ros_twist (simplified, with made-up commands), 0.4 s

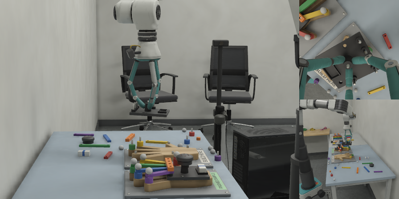R 436 -326 195, -2 -1 -100, -27 -96 1, 15, tips 0 -16 198, 10 7 198, -11 6 198. Base. Camera 1352 867 458, -60 -78 -16, -79 61 0

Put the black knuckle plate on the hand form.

twist: {linear: {x: -0.160, y: 0.044, z: -0.128}, angular: {x: 0.00, y: 0.04, z: 0.32}}
gripper: {position: 0.000}
thumb: {thumb_x: 0.000, thumb_y: 0.000, thumb_z: 0.000}
index: {index_x: 0.000, index_y: 0.000, index_z: 0.000}
middle: {middle_x: 0.000, middle_y: 0.000, middle_z: 0.000}
cmd_vel: {linear: {x: 0.000, y: 0.000}, angular: {z: 0.000}}
